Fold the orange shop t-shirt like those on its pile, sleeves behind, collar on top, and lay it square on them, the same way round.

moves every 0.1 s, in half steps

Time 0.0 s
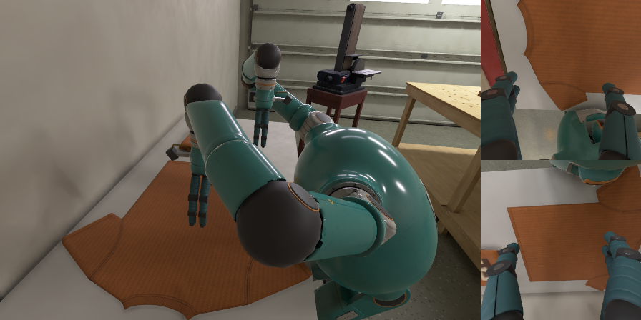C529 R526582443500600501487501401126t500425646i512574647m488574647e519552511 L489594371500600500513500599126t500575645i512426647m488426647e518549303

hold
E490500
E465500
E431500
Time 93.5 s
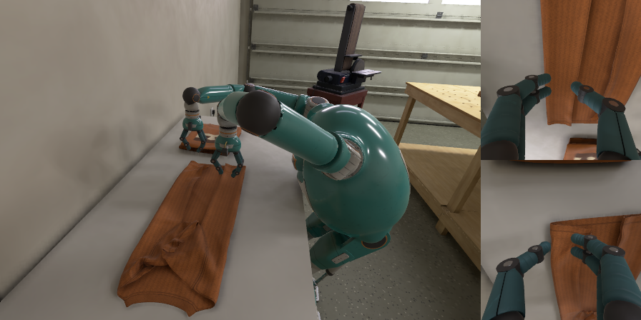C529 R458630507500600500599500486031t500476645i512523646m488523646e517578553 L499622449501600501401501514030t500524645i512477646m488477647e516543379

R495500468 B500484500
R497498468 B500485500
R497500468 B501485500
R495500468 B501484500
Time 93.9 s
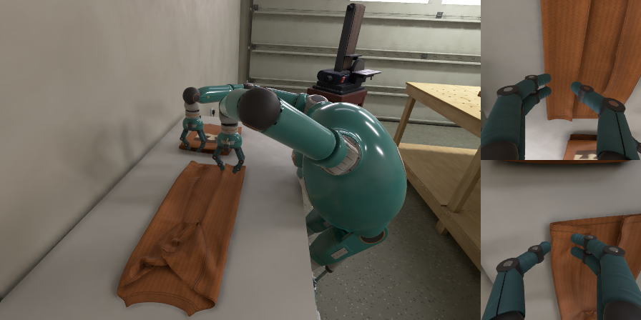C529 R458630507500600500599500486031t500476645i512523646m488523646e516578554 L500622455501600501401501514030t500524645i512477646m488477647e517543386

R496500470 B500485500
R496500472 B500486500
R498500472 B500486500
R496500472 B500486500
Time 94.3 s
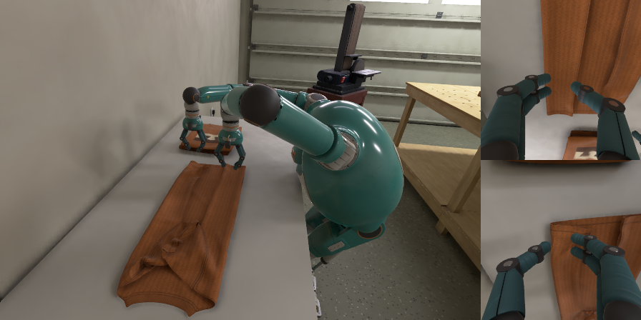C529 R458630507500600500599500486031t500476645i512523646m488523646e515578555 L501622462501600501401500514030t500524645i512477646m488477647e518543392

R496502474 B500487500
R498500476 B501488500
R496500474 B501488500
R497500476 B500488500
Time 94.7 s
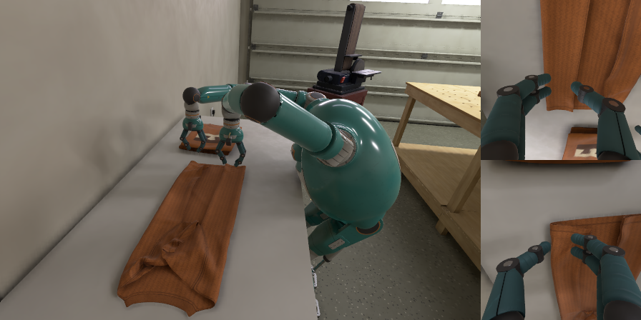C529 R458630507500600500599500486031t500476645i512523646m488523646e515578555 L501622467501600501401500514030t500524645i512477646m488477647e519543398

R497500480 B500489500
R499498480 B500490499
R497500478 B500490499
R497502480 B500491500
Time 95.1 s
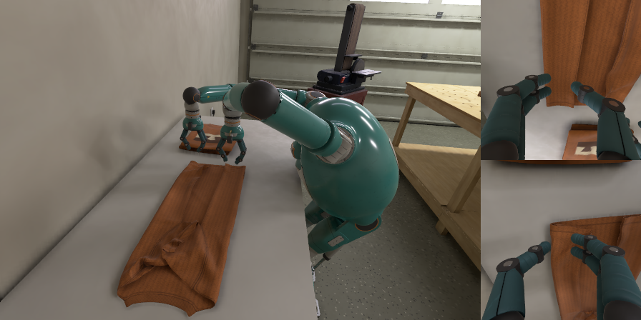C529 R458630507500600500599500486031t500476645i512523646m488523646e515578555 L502622472501600501401501514030t500524645i512477646m488477647e519543403

R498500484 B500492501
R498500484 B500492500
R498500484 B501493500
R498500488 B501493500
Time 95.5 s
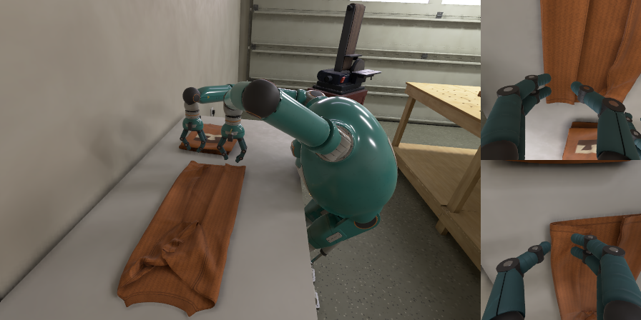C529 R458630507500600500599500486031t500476645i512523646m488523646e516578555 L502622475501600501401501514030t500524645i512477646m488477647e520543406

R498500488 B500494500
R499500490 B500495500
R501498492 B500496500
R499500492 B500496500
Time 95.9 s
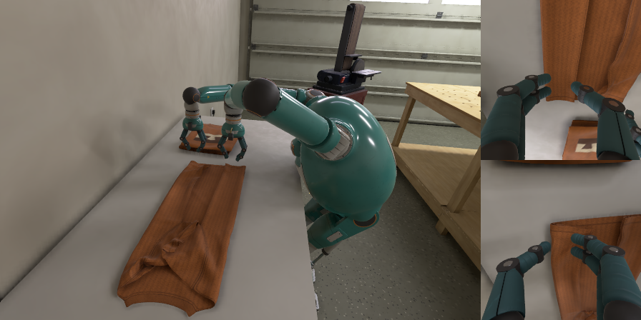C529 R458630507500600500599500486031t500476645i512523646m488523646e516578555 L503622478501600501401500514030t500524645i512477646m488477647e520543408

R499500494
R499500496 B500498500
R499500496
hold
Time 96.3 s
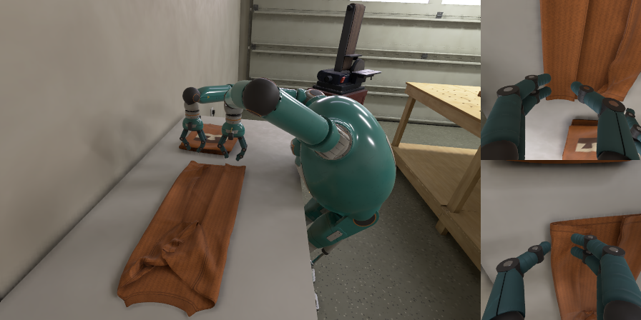C529 R458630507500600500599500486031t500476645i512523646m488523646e516578554 L503622479501600501401501514030t500524645i512477646m488477647e520543409

hold
L500502502
R500506500 L503508510
R498510498500500498500 L509516519
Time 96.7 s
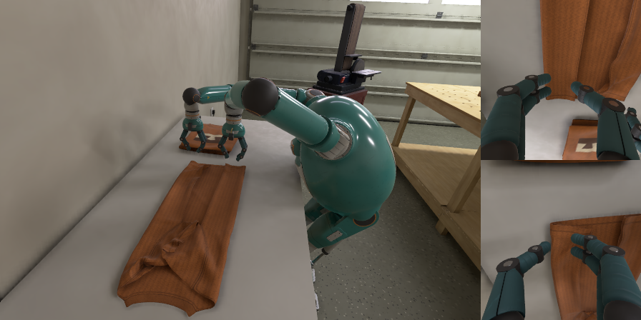C529 R458631507500600500599500486031t500476645i512523646m488523646e516578554 L503624480501600501401501514030t500524645i512477646m488477647e519543410

R498516498 L512524527
R497518496500500498500 L513530530500500502500
R497520496499500496500 L515534534
R497520496499500496500 L518536538500500502500
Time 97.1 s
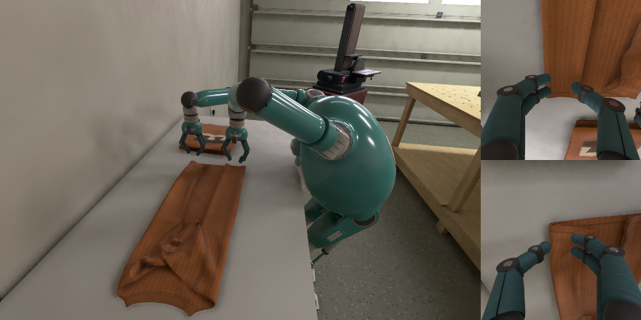C529 R458635506503600500599497486031t500476645i512523646m488523646e516581552 L506630487500600500401500514030t500524645i512477646m488477647e516544417

R496520499499500496500 L518536540
R495522497 L518536540500500502500
R497520496500500498500 L515532536
R497518496500500498500 L515530532e491502546
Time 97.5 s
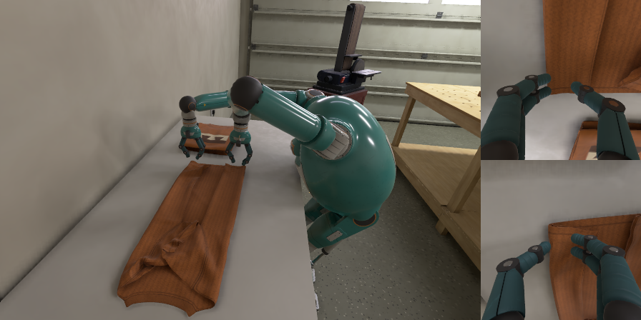C529 R457639506504600500599496486031t500476645i512523646m488523646e516583548 L509637495499600500401499514030t500524645i512477646m488477647e512546427

R498516498500500498500 L512526529500498502500e492502542
R498514498500500498500 L509522523e493506531
R498514498 L504520514
R500520500 L503520504
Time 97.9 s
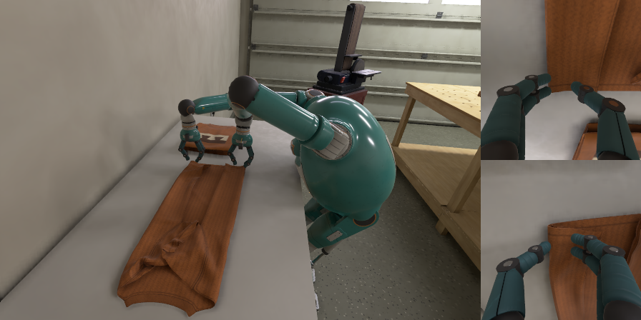C529 R456643505506600499599494486031t500476645i512523646m488523646e516585546 L512643500498600500401498513030t500524645i512477646m488477647e510547435

R500520502 L500520500
R500520500 L500520500
R500520500 L500520500
R500518500 L500520500
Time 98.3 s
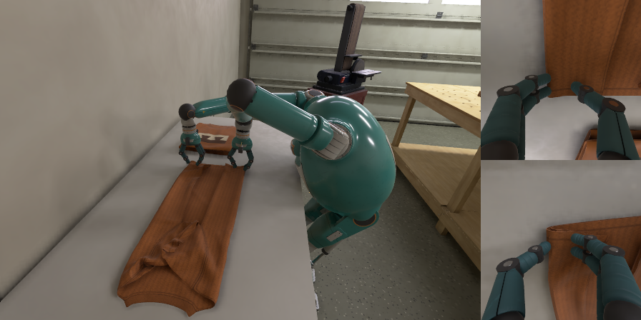C529 R457647505506600499599494486031t500476645i512523646m488523646e516588546 L512647500498600500401498513030t500524645i512477646m488477647e509549436

R500512500 L500512500
R500504500
hold
hold
R500502500 L500500500
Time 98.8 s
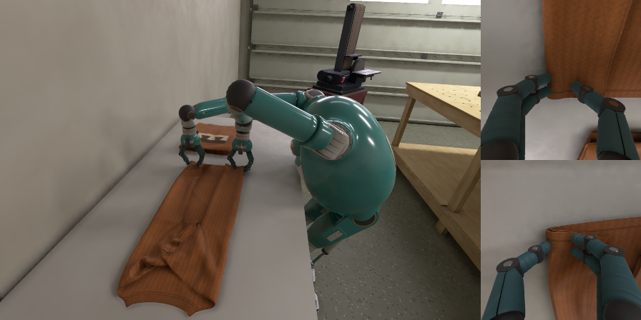C529 R457648505506600499599494486031t500476645i512523646m488523646e516588546 L512648500498600500401498513030t500524645i512477646m488477647e508550436

R500504500 L500504500
R500506500 L500506500
R500506500 L500506500
R500506500 L500506500
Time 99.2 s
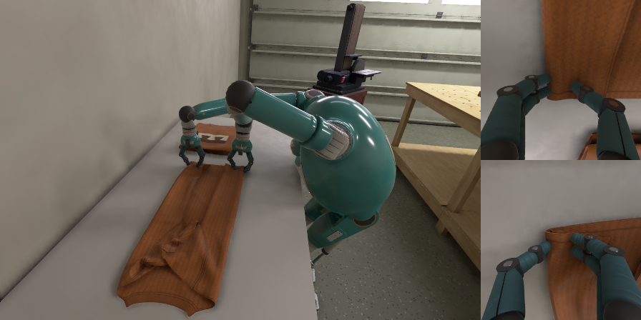C529 R457649505506600499599494486031t500476645i512523646m488523646e516589546 L512649500498600500401498513030t500524645i512477646m488477647e508550437

R500508500 L500508500
L500508500
R500506500 Lm500499500
R498508500
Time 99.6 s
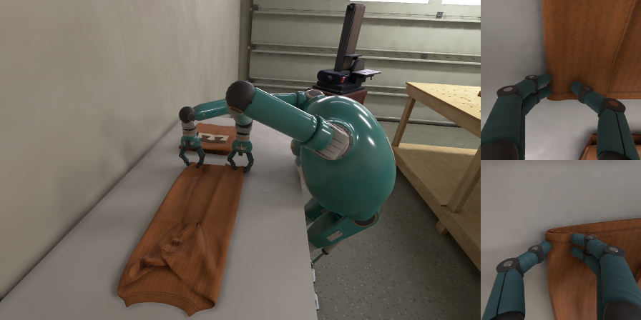C529 R457650505506600499599494486030t500476645i512523646m488523646e516589546 L512650500498600500401498513030t500524645i512478646m488478646e508551437

R498506500 Li500499501
hold
Lt500500501
Lm500499501
Ri500499501
Lm500499501
hold
Rt500501501m500501501
R500506500t500505500i500494500m500496500 L498508500t500494500i500504501m500505500
R502508500 L496506501i500505500m500506500
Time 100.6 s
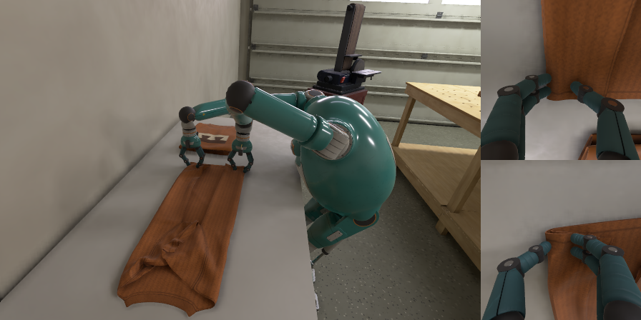C529 R457650505506600499599494486028t500477646i512522647m488522646e516589546 L512650500498600500401498513029t500523646i512478647m488477647e508551437

R502508500t500506500m500495500 L496506501t500494500
R502506500t500505500i500495500m500496500 L496506499t500494500i500506500m500506500
R502506500t500505500i500495500m500496500 L494506499t500494500i500505500m500506500
R502506500t500505500i500495500m500496500 Lt500494500i500505500m500506500
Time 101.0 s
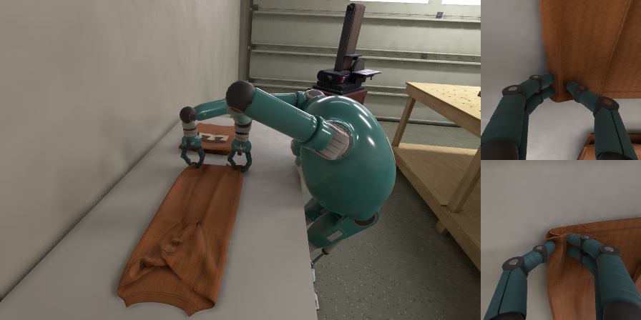C529 R458650505506600499599494486019t500482646i512518647m488518646e516589547 L511650500498600501401498513018t500518646i512483647m488483647e508551437

R502508500t500505500i500495500m500496500 L496508499t500494500i500505500m500506500
R504508499t500505500i500495500m500496500 L496508499t500493499i500505500m500507499
R504506499t500506499i500495500m500496500 L496506499t500499499i500505500m500507499
R502506500t500506499i500495500m500496500 L496506499i500505500m500506500
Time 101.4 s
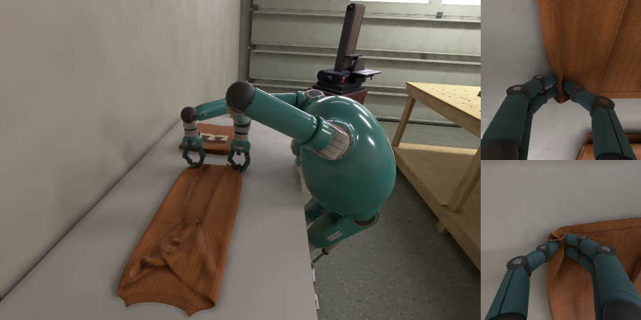C529 R459650505506600499599494486009t500488646i512513646m488514646e516589549 L510649500497600501401497513007t500513646i512488647m488490647e507551437

Rt500506499i500495500m500496500 L496508499i500505500m500505500
R500508502t500505500i500495500m500496500 Li500505500m500506500
Rt500505500i500495500m500496500 Li500505500m500506499
R498506502t500505500i500499500m500496500 L496506501i500506500m500507499
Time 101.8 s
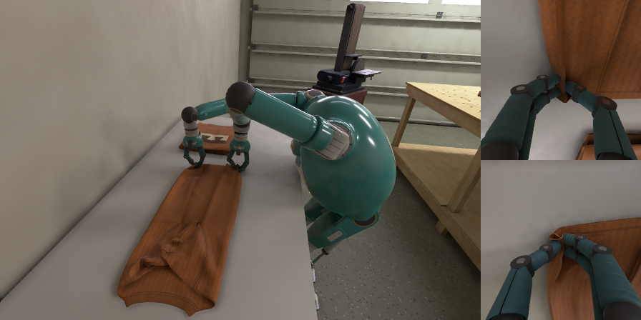C529 R459650505506600499599494486002t500492646i512510647m488511647e516589550 L510650500498600501401498513004t500514645i512492647m488494647e507551437

Rt500502499m500495500 Li500506500
R498508500t500501499m500494500 Li500506500
Lt500494498i500505498m500506497
Rt500507497i500496498m500495498 L498506498t500483493i500512494m500514493
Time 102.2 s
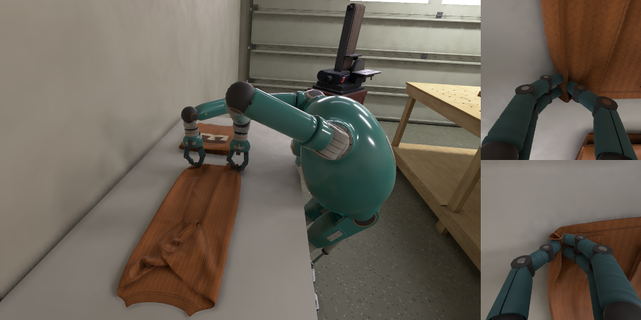C529 R459650505506600499599494486001t500491646i512510647m488509648e516589550 L509649500498600500401498513003t500516646i512496647m488496648e507551437

Rt500518491i500488495m500488494 Lt500473486i500519489m500521488
Rt500527485i500481491m500481490 Lt500472485i500520488m500523487
R498506502t500528482i500479489m500478488
hold
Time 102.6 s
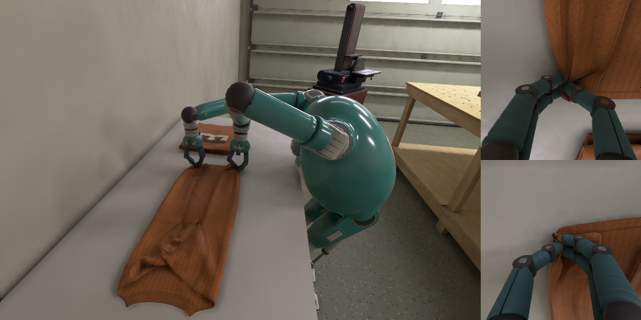C529 R459650505506600499599494486000t500495645i512507645m488508646e516589550 L509650500498600501401498513000t500511644i512498646m488498646e507551437

Ri500480490
R500504500 L498502500
R500498502 L498496500
R499490504 L498490502
R501484504m500479489 L501486504
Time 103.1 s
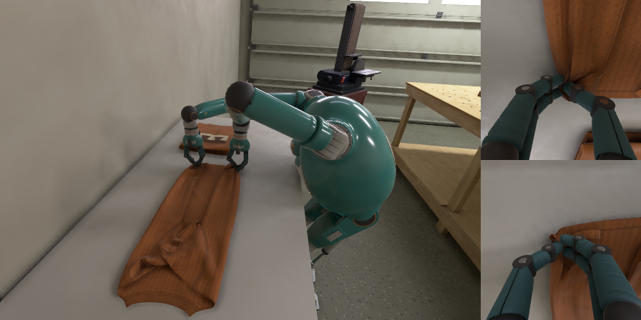C529 R459648506506600499599494486000t500496644i512507645m488508646e516589551 L509648500498600500401498513000t500511644i512498646m488498646e508551436

R500482502500498500500t500525484 L501484504500502500500
R500484502 L501482504
R501484506 L499482506
R498482516500500502500 L498482514500500502500
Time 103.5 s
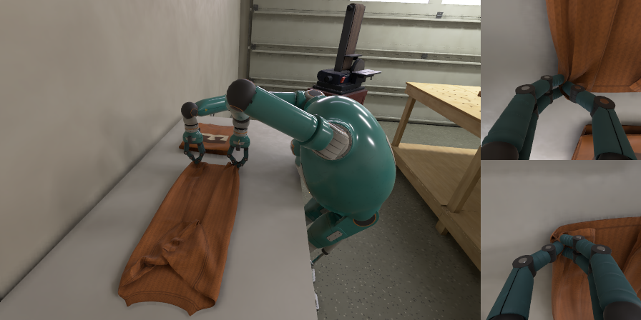C529 R459645506506600500599494487000t500496644i512507645m488508646e516587552 L509645501498600500401498514000t500511644i512498646m488498646e508549436

R495478523501500506500 L497480523
R496478525501500508500 L496478527501500504500
R496478527501500508500 L494478527501500504500
R496480527501500508500 L496480527501500504500
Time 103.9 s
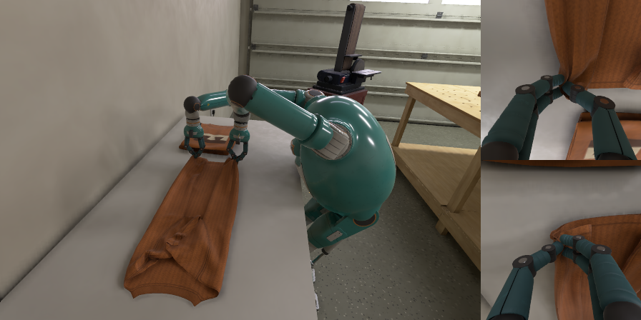C529 R458640512500600500599500487000t500496644i512507645m488508646e516584559 L508640507495600501401495514000t500511644i512498646m488498646e509547440

R496480525501500508500 L496480527501500504500
R496480525501500506500 L496480525501500506500
R496478527501500508500 L496478527
R496478527501500508500 L494478527501500504500
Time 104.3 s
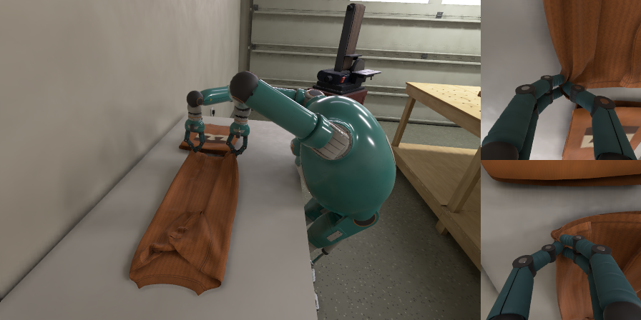C529 R457636517495600501599506487000t500496644i512507645m488508646e516581566 L507636512492600501401492514000t500511644i512498646m488498646e510545444

R494480527501500508500 L494480527501500506500
R496480525501500508500 L496480525
R497482521501500506500 L497482521501500504500
R498490512 L498490512
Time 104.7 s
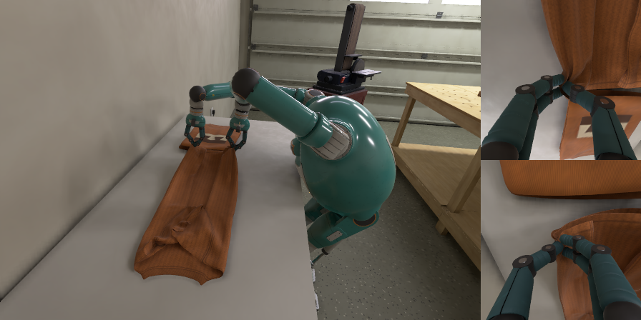C529 R456631523489599502598511487000t500496644i512506645m488508646e517578572 L506631518488599502402488514000t500511644i512498646m488498646e512544448

hold
hold
R500500500
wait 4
R498500500
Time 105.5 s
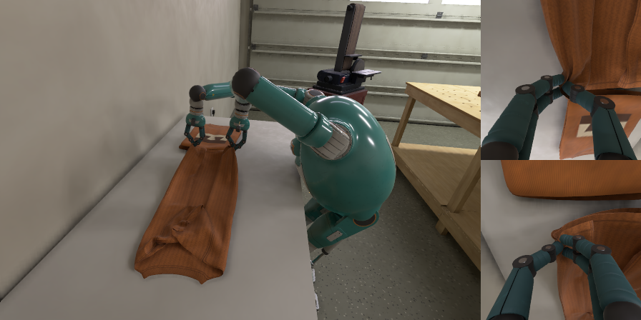C529 R456631523489599502598511487000t500496644i512506645m488508646e517578572 L506631518488599502402488514000t500511644i512498646m488498646e512543448

R495498505500500502500 L497498505
R489496510501500504500 L495494509500500502500
R486494514501500506500 L494494513
R484492516499500506500 L494492515501500504500
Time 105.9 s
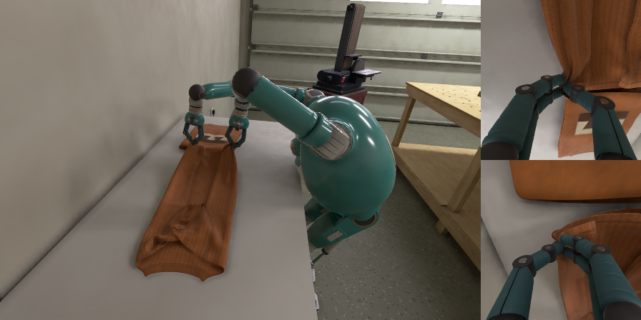C529 R453630525486599502598514487000t500496644i512506645m488508646e518578573 L504630520487599502402487514000t500511644i512498646m488498646e512543450

R483490519499500508500 L492492517501500504500e507492517
R481490519501502508500 L490490518501500504500
R479490521501502508500 L490492518501500504500
R475492522501500508500 L491492520501500506500
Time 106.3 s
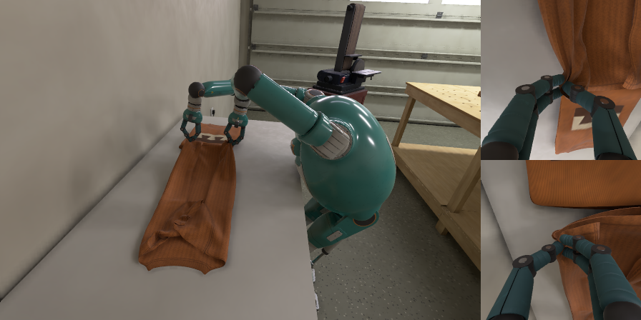C529 R449628529481598503597519486000t500496644i512506645m488508646e518577575 L503628524485599502402484514000t500511644i512498646m488498646e513542453

R475490524501500510500 L489490522501500506500
R477488524501500510500 L489488522501500506500
R477488524501500508500 L489488520
R475490522501500508500 L489490520501500504500
